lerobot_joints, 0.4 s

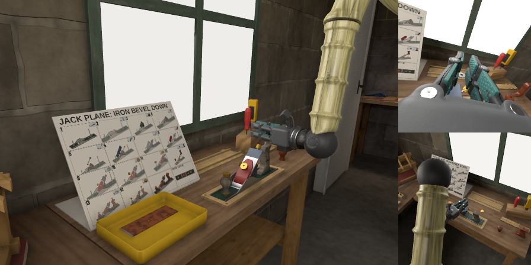R joints 129 5 11 124 -134 -92 -13, 739 -321 190, 72 -69 -5, -69 -72 1, 15. Torso joints 679. Base. Camera 773 658 426, 16 -95 -26, -98 -18 3
{"j1.pos": 129.2, "j2.pos": 5.4, "j3.pos": 11.0, "j4.pos": 124.4, "j5.pos": -133.9, "j6.pos": -91.7, "j7.pos": -12.7, "grip.pos": 14, "t1.pos": 679.1, "forward.pos": 0.0, "left.pos": 0.0, "turn_left.pos": 0.0}

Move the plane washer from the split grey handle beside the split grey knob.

{"j1.pos": 124.3, "j2.pos": -0.7, "j3.pos": 17.2, "j4.pos": 114.7, "j5.pos": -129.4, "j6.pos": -91.0, "j7.pos": -17.5, "grip.pos": 8, "t1.pos": 679.8, "forward.pos": 0.0, "left.pos": 0.0, "turn_left.pos": 0.0}
